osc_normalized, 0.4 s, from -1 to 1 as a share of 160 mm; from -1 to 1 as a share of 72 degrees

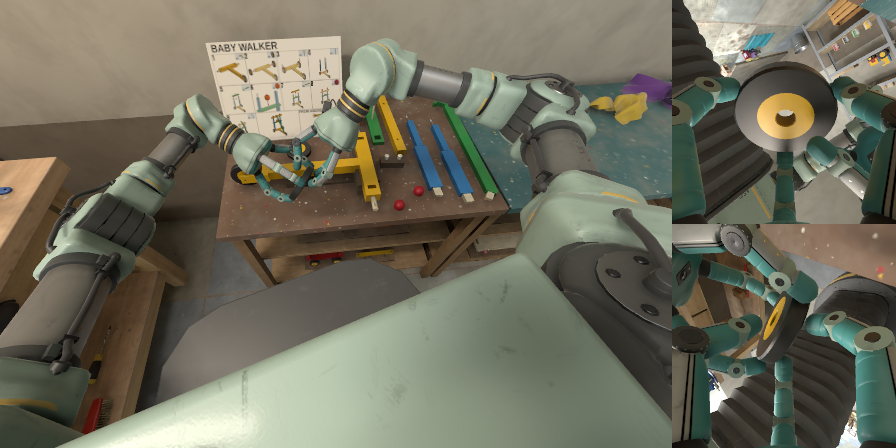R 472 -116 223, -7 61 -79, -62 -64 -45, 44, tips 0 -30 146, 26 15 146, -26 15 146. L 475 -85 201, -61 -65 -45, 72 -70 3, 85, tips 0 53 147, 44 -24 146, -44 -24 146. Base. Camera 90 -27 648, 48 -19 -86, -37 -93 0

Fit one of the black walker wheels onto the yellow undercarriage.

[0.000, 0.000, 0.000, 0.000, 0.000, 0.000, 0.71, 0.000, 0.055, -0.005, -0.055, -0.030, -0.010, 0.054, -0.029, -0.009, 0.000, 0.000, 0.000, 0.000, 0.000, 0.000, 0.01, 0.000, 0.000, 0.000, 0.000, 0.000, 0.000, 0.001, -0.007, 0.000, 0.000, 0.000, 0.000]
